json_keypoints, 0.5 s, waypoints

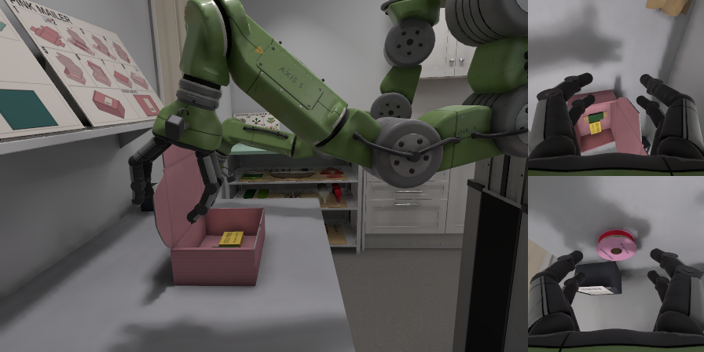R 708 -328 923, 57 -8 -82, 14 99 0, 95, tips 19 -54 147, 18 57 147, -18 58 147, -18 -58 147. L 561 255 1076, 34 1 -94, 94 1 34, 66, tips 19 41 147, 18 -41 147, -18 -41 147, -18 41 147. Base. Camera 376 717 1215, 9 -97 -22, -100 -8 -4
{"right": {"points": [639.8, -318.3, 1021.7, 699.5, -385.1, 923.2, 715.8, -271.1, 923.1], "thumb": [18.6, -54.4, 146.5], "index": [18.4, 56.8, 146.8], "middle": [-18.4, 58.5, 147.1], "ring": [-18.4, -57.7, 147.0]}, "left": {"points": [520.0, 253.7, 1188.9, 601.7, 255.2, 1090.9, 520.5, 254.2, 1061.3], "thumb": [18.6, 41.5, 147.0], "index": [18.4, -41.0, 146.7], "middle": [-18.4, -41.1, 146.9], "ring": [-18.4, 41.4, 146.9]}, "base": [0.0, 0.0, 0.000]}

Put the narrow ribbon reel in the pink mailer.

{"right": {"points": [672.9, -322.8, 988.2, 733.3, -386.2, 890.0, 748.8, -279.1, 889.9], "thumb": [18.6, -55.4, 146.6], "index": [18.4, 53.4, 146.6], "middle": [-18.4, 55.2, 147.1], "ring": [-18.4, -54.5, 147.0]}, "left": {"points": [520.8, 254.0, 1189.0, 602.5, 255.4, 1091.0, 521.1, 254.4, 1061.4], "thumb": [18.6, 41.3, 147.0], "index": [18.4, -41.5, 147.4], "middle": [-18.4, -40.7, 146.9], "ring": [-18.4, 41.0, 146.9]}, "base": [0.1, 0.0, 0.000]}
